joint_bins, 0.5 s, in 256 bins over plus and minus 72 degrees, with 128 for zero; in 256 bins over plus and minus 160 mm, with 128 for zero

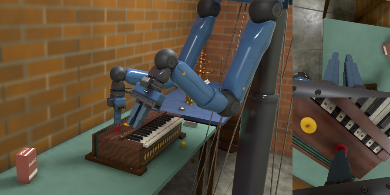R joints -9 17 86 0 -103 3, 534 -144 165, 0 0 -100, -10 100 0, 0. L joints 10 15 114 0 -101 -150, 576 305 322, 46 8 -88, 58 -78 23, 15. Torso joints 785. Base. Camera 833 1236 677, -29 -92 -27, -96 29 4

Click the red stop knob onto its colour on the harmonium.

128 128 124 128 132 128 0 128 129 127 128 128 128 39 128 128 128 128
